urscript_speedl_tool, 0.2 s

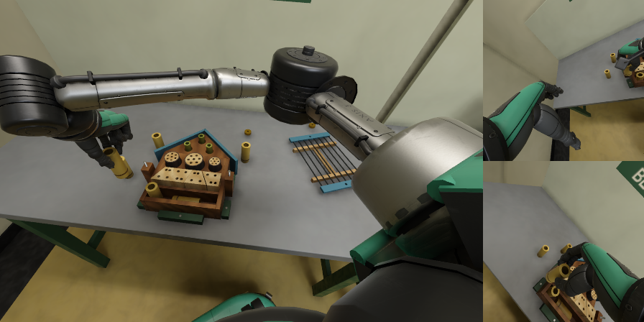R -262 310 282, -4 100 0, -23 -1 97, 22, tips 16 29 124, 25 67 125, 5 67 125, -10 43 56, -22 42 51. L -464 108 90, 0 100 0, 32 0 -95, 96, tips 15 12 123, 21 -106 124, 4 -106 125, -13 -107 122, -28 -104 102. Base. Head -28 43. Camera 505, 3 74 67, 100 -5 0

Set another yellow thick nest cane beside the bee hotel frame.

speedl(in_tool([0.235, 0.074, 0.087, 0.00, 0.00, 0.00]), a=5) # right
rq_move(234) # right
set_thumb([0.000, 0.000, 0.000]) # right
set_index([0.000, 0.000, 0.000]) # right
set_middle([0.000, 0.000, 0.000]) # right
set_ring([0.000, 0.000, 0.000]) # right
set_little([0.000, 0.000, 0.000]) # right
speedl(in_tool([0.000, 0.000, 0.000, 0.00, 0.00, 0.00]), a=5) # left
rq_move(0) # left
set_thumb([0.000, 0.000, 0.000]) # left
set_index([0.000, 0.000, 0.000]) # left
set_middle([0.000, 0.000, 0.000]) # left
set_ring([0.000, 0.000, 0.000]) # left
set_little([0.000, 0.000, 0.000]) # left
set_base([0.000, 0.000, 0.00])
set_head([0.00, 0.00])
